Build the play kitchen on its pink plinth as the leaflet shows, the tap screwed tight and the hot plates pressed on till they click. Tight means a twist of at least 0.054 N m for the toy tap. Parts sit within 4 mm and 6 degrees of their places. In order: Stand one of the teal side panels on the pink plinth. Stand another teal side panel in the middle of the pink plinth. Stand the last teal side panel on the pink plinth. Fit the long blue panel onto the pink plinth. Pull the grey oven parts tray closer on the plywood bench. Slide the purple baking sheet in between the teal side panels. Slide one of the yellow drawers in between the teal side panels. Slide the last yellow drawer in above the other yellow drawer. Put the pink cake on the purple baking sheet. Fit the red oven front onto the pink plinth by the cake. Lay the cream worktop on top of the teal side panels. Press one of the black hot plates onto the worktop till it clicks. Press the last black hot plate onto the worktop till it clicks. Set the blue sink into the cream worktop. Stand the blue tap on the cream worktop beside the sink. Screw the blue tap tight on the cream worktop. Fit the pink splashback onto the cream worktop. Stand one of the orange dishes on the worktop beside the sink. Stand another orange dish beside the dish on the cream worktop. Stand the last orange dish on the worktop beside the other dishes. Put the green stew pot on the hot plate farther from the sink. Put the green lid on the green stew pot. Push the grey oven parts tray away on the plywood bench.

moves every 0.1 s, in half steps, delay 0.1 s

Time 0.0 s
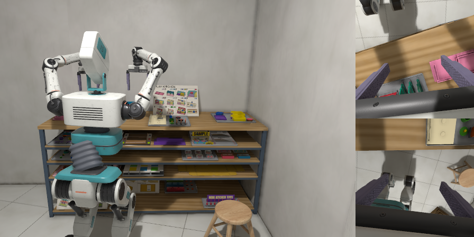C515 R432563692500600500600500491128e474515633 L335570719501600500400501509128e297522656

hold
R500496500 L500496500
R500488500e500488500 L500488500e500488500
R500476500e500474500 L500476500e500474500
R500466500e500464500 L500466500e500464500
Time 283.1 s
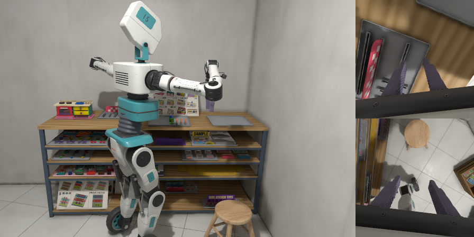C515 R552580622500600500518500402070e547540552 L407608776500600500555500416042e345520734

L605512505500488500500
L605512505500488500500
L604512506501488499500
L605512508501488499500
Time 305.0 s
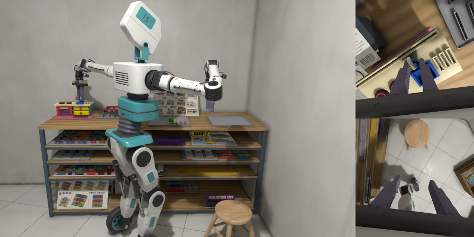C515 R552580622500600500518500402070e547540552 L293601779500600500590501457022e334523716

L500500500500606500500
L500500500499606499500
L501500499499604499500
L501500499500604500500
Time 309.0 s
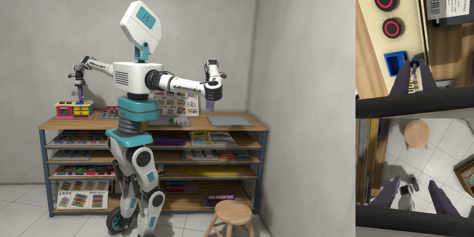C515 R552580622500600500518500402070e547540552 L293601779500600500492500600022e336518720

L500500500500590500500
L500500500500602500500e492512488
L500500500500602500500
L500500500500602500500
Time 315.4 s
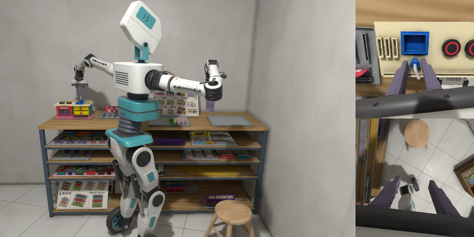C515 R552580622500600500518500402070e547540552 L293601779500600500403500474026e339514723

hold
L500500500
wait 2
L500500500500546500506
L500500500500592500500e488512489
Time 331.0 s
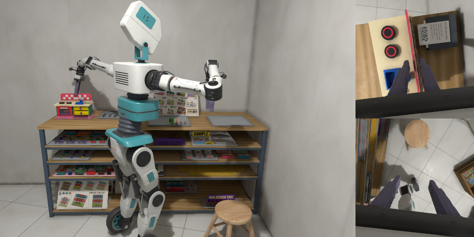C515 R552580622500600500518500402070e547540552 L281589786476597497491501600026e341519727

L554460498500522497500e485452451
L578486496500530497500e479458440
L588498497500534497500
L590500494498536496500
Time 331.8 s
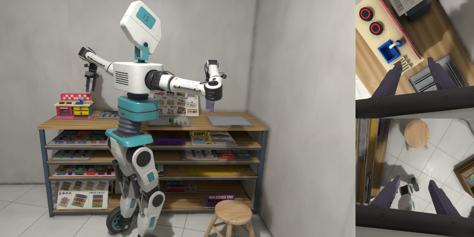C515 R552580622500600500518500402070e547540552 L315582785480598508538501593064e337502707

L594518487497536494500
L594518487498536496500e495502487
L594518484497536497500e495504490
L596518485497536497500
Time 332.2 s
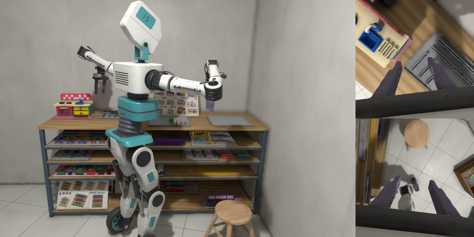C515 R552580622500600500518500402070e547540552 L336586782484598511562501579064e337500703

L597518484498536496500
L596518482498536496500
L594516481496536496500
L595518480496536496500
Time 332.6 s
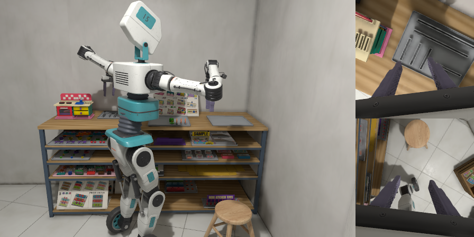C515 R552580622500600500518500402070e547540552 L357590779489599513581501558064e337500704

L594518478497536497500e502512524
L594518475497536497500e502516530
L594518475497536497500e506516535
L594516475499536499500e511516541
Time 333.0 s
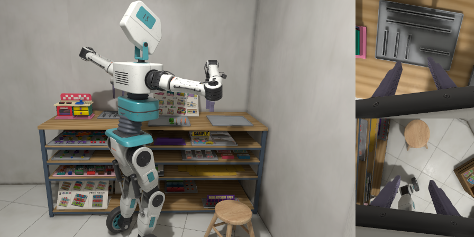C515 R552580622500600500518500402070e547540552 L378594774494599513594501534064e337502709

L592516474497536500500e514520546
L591518473496536499500
L591518473496536499500
L591518470497536497500
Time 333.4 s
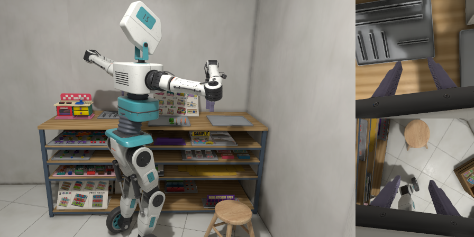C515 R552580622500600500518500402070e547540552 L399597769498599512600501506064e340507720

L590518471497534497500
L590516471497534500500
L588516470497536500500
L587518469497536500500
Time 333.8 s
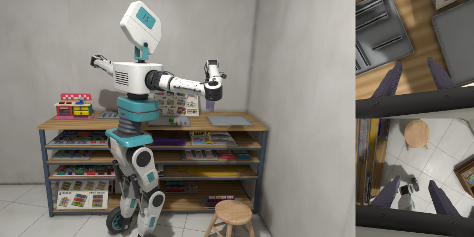C515 R552580622500600500518500402070e547540552 L419601763501600510598501479064e347516734

L585518470497536500500
L585516470497536500500
L584518469497536500500
L584518469497536500500e579582538
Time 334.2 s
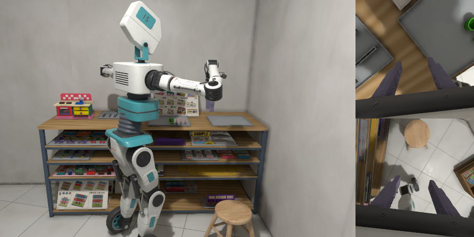C515 R552580622500600500518500402070e547540552 L439605757503600507588501452064e359535749

L582516470499536501500e586570531
L581516469499536501500
L581518469499536501500
L580518470499536501500
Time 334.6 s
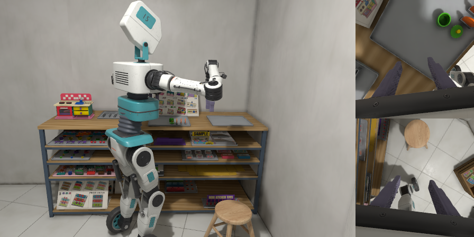C515 R552580622500600500518500402070e547540552 L457609750503600504571501430064e379552756

L577516470499536501500
L577516470499536501500
L578516472499536501500
L577518473499536501500
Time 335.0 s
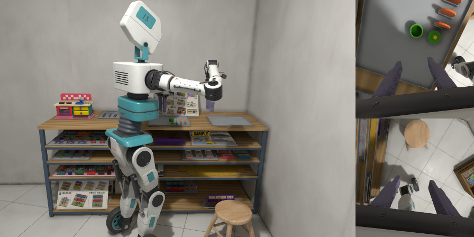C515 R552580622500600500518500402070e547540552 L475613744502600502549501413064e399561758

L575518472500536500500
L575516472500534500500
L574516473499534501500
L568516476499532501500
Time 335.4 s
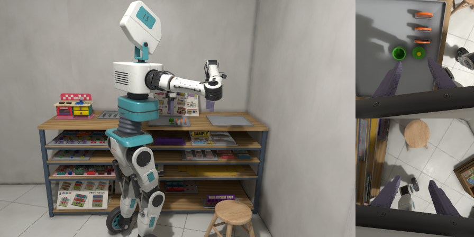C515 R552580622500600500518500402070e547540552 L491617738500600500523500403064e418564755

L552510483499526499500
L534506487500516497500
L515504495501508499500
hold
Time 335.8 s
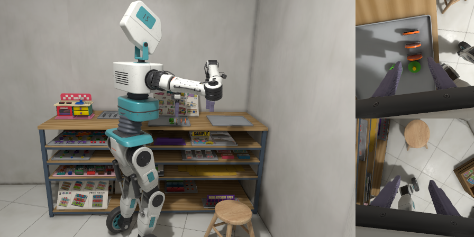C515 R552580622500600500518500402070e547540552 L502619735500600500506500400064e429564752

hold
hold
L500510500
L501520501
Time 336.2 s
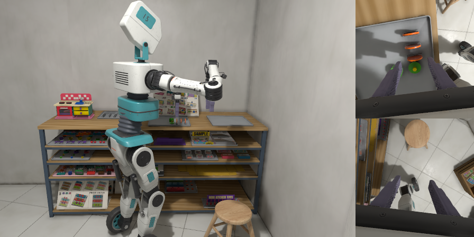C515 R552580622500600500518500402070e547540552 L502619735500600500506500400064e430564752

L501530501
L500536500
L500538500
L499534501
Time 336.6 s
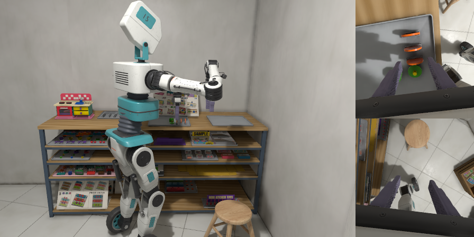C515 R552580622500600500518500402070e547540552 L502626735500600500506500400064e429567751

L500528500
L500522500
L500512500
hold
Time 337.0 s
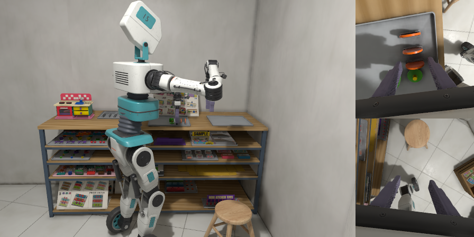C515 R552580622500600500518500402070e547540552 L502632735500600500506500400064e429569750

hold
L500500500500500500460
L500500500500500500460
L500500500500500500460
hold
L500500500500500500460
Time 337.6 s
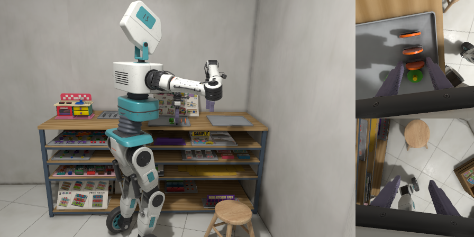C515 R552580622500600500518500402070e547540552 L502632736500600500506500400045e428569750

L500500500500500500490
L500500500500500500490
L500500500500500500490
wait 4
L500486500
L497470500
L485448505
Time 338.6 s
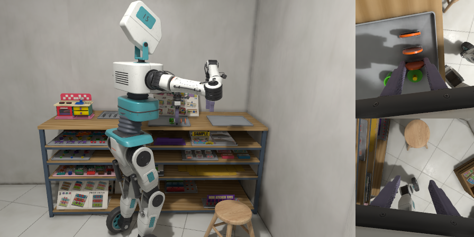C515 R552580622500600500518500402070e547540552 L502631735500600500506500400044e428569750

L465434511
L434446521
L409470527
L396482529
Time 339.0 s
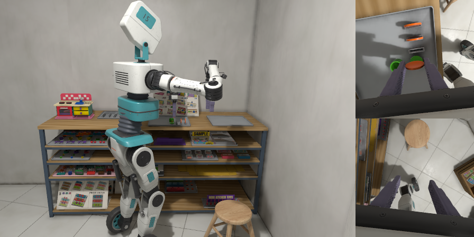C515 R552580622500600500518500402070e547540552 L494619738501600501506501400045e421564754

L395486531
L394488529
L394486529
L395486528499498501500
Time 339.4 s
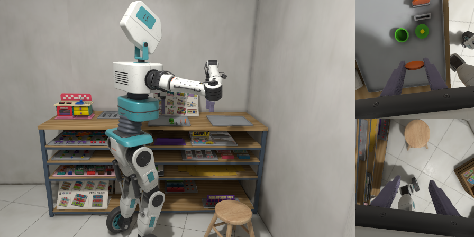C515 R552580622500600500518500402070e547540552 L471615744501600501506501400044e397559758

L395486528
L395486528
L395484525
L395484525
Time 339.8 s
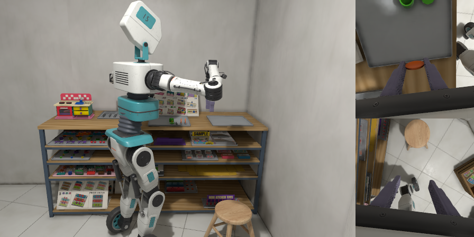C515 R552580622500600500518500402070e547540552 L447612750501600501507500400044e372546754

L395486525
L395486525499498501500
L395484525e432408423
L393484524e443420417
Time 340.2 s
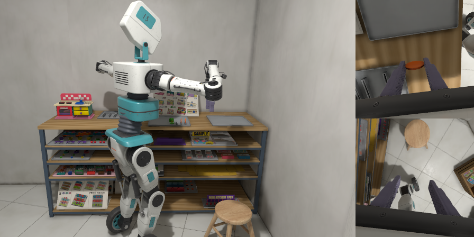C515 R552580622500600500518500402070e547540552 L424609754500600500507500400044e351524741

L393484524e453432415
L393484524
L393484521
L393486521
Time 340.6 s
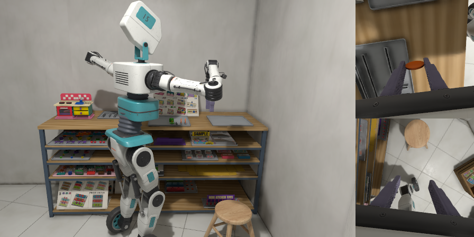C515 R552580622500600500518500402070e547540552 L400605759501600500508500400044e341508722

L393486521
L395484519499498501500
L393484518e483496448
L393486518e484504455
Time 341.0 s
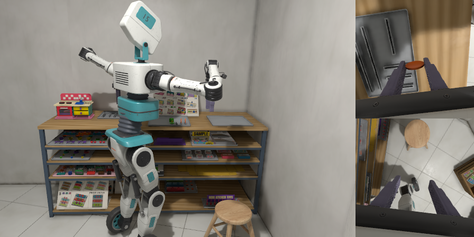C515 R552580622500600500518500402070e547540552 L376602763501600500509500400044e337502707

L393486518e487504464
L393484518e491506472
L393484515
L393486515
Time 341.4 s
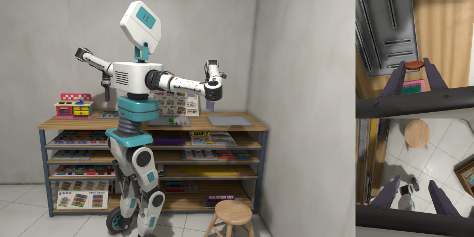C515 R552580622500600500518500402070e547540552 L352598766501600500509500400044e334504699

L393486515
L393486515501498501500
L393490515
L400494514
